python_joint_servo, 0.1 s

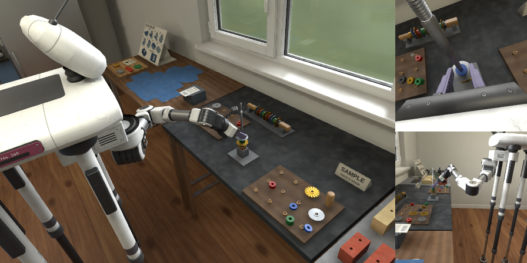R joints -68 76 85 137 138 85 -65, 727 5 138, 71 1 -70, 1 -100 -1, 36. Torso joints 689. Base. Camera 167 -838 902, 31 75 -58, 88 -47 -13
arm.servo_j([-1.195, 1.320, 1.482, 2.395, 2.404, 1.488, -1.127])
arm.gripper.move(0.036)
torso.move(0.689)
base.move(0.000, 0.000, 0.000)

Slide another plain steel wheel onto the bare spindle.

arm.servo_j([-1.176, 1.327, 1.467, 2.473, 2.392, 1.553, -1.180])
arm.gripper.move(0.064)
